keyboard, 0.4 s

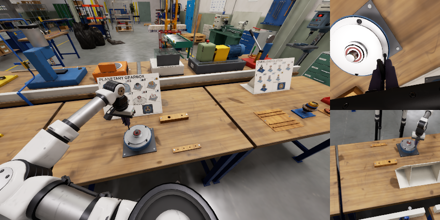R -213 478 405, 0 100 -1, -98 0 18, 5. Base. Camera 607, 0 68 73, 100 0 0

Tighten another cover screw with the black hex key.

> r13 q11 x5
